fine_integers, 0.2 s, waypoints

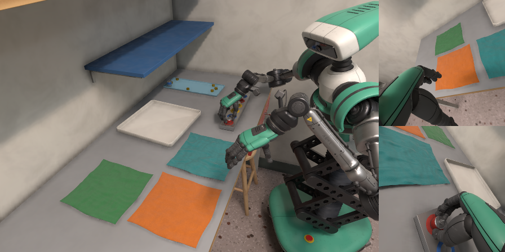R 488 -140 44, 2 2 -100, 95 32 3, 23, tips 16 26 125, 26 64 126, 7 64 125, -10 43 56, -22 42 51. L 473 365 223, 0 0 -100, -100 0 0, 96, tips 15 12 123, 21 -106 124, 4 -106 125, -12 -107 122, -28 -104 102. Base. Camera 601 972 760, 6 -83 -56, -100 -4 -5
48752,-13952,4357,18246,25463,423,2332,1554,2578,12512,2551,6418,12603,666,6401,12547,-1035,4315,5592,-2194,4152,5055,47275,36515,22321,22211,-22200,-6,9600,1510,1205,12307,2108,-10570,12422,402,-10623,12529,-1249,-10690,12154,-2809,-10438,10221,0,0,0

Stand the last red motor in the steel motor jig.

48743,-13946,4388,18255,25474,445,2715,1554,2378,12512,2551,6718,12603,666,6701,12547,-1072,4267,5558,-2117,4072,5120,47274,36500,22329,22212,-22202,-4,9600,1510,1205,12307,2108,-10570,12422,402,-10623,12529,-1249,-10690,12154,-2809,-10438,10221,-2,9,2
